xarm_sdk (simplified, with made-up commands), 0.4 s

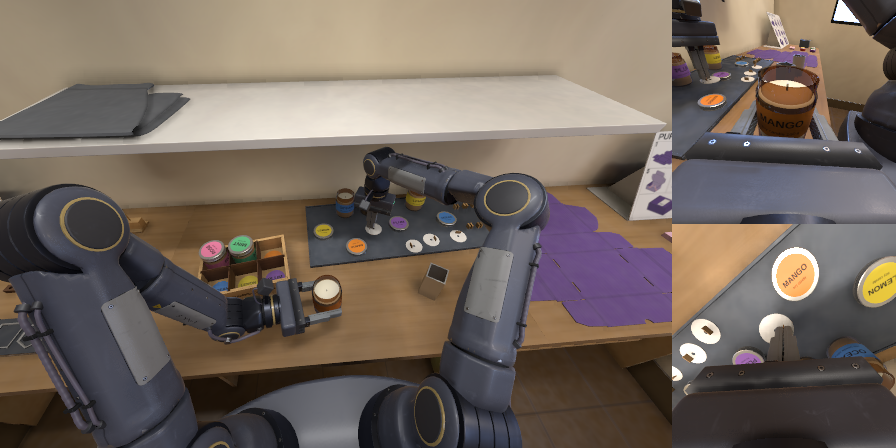R 574 -194 65, -1 1 -100, 49 87 0, 0. L 317 -36 104, 15 -98 -14, -99 -15 0, 66. Base. Head -8 46. Camera 53 -11 635, 68 -9 -73, -13 -99 0
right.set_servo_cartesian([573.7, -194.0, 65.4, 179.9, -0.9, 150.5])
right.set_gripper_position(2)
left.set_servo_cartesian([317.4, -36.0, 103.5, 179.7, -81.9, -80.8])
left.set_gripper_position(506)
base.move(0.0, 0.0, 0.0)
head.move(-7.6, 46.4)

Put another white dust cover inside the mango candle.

right.set_servo_cartesian([479.0, -156.8, 96.6, 180.0, -5.1, 152.0])
right.set_gripper_position(0)
left.set_servo_cartesian([317.2, -35.9, 104.0, 179.7, -81.9, -80.8])
left.set_gripper_position(429)
base.move(-0.2, -0.1, 0.0)
head.move(-7.5, 46.4)
